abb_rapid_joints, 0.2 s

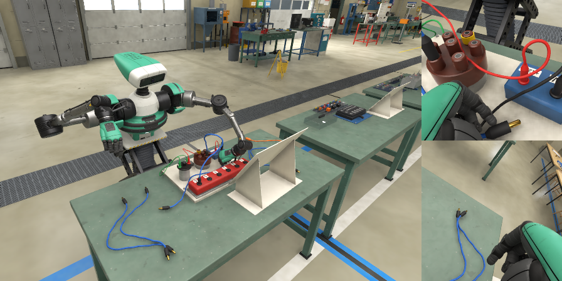R joints 117 80 -76 118 82 -90 45, 466 -324 320, 1 1 -100, 99 -14 1, 16, tips 15 25 124, 16 68 125, 6 44 74, -10 40 66, -21 39 60. L joints 103 37 -121 59 -48 103 78, 464 298 42, -34 34 -88, 62 78 6, 13, tips 15 -27 125, 15 -66 125, 6 -43 74, -10 -40 66, -22 -39 60. Torso joints 215. Base. Camera 1429 -644 917, -67 57 -48, 63 77 4
T_ROB_R: MoveAbsJ [117.4,80.3,-76.1,118.5,81.5,-89.9,44.7], vmax, fine, tool0;
T_ROB_R: g_MoveTo 15.5;
T_ROB_R: Set_thumb [14.9,25.3,124.2];
T_ROB_R: Set_index [15.5,68.0,125.4];
T_ROB_R: Set_middle [6.1,43.8,74.4];
T_ROB_R: Set_ring [-10.3,40.3,66.0];
T_ROB_R: Set_little [-21.4,38.9,59.6];
T_ROB_L: MoveAbsJ [102.9,36.6,-121.0,59.4,-48.1,102.6,77.8], vmax, fine, tool0;
T_ROB_L: g_MoveTo 13.2;
T_ROB_L: Set_thumb [14.6,-26.7,124.6];
T_ROB_L: Set_index [15.0,-66.5,125.4];
T_ROB_L: Set_middle [6.5,-43.2,73.9];
T_ROB_L: Set_ring [-9.8,-40.4,66.0];
T_ROB_L: Set_little [-21.7,-39.0,59.7];
Set_torso [214.9];
Set_base [0.0,0.0,0.0];

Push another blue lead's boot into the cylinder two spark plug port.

T_ROB_R: g_MoveTo 15.1;
T_ROB_R: Set_thumb [14.8,25.7,124.0];
T_ROB_R: Set_index [15.4,68.2,125.4];
T_ROB_R: Set_middle [6.1,43.7,74.4];
T_ROB_R: Set_ring [-10.4,40.2,66.0];
T_ROB_R: Set_little [-21.1,38.9,59.7];
T_ROB_L: MoveAbsJ [102.6,36.7,-121.1,59.9,-48.1,102.1,78.1], vmax, fine, tool0;
T_ROB_L: g_MoveTo 13.5;
T_ROB_L: Set_thumb [14.8,-26.4,124.6];
T_ROB_L: Set_index [14.4,-67.1,125.5];
T_ROB_L: Set_middle [6.3,-43.2,74.1];
T_ROB_L: Set_ring [-9.8,-40.0,65.9];
T_ROB_L: Set_little [-21.5,-39.0,59.7];
Set_base [0.0,0.1,0.0];
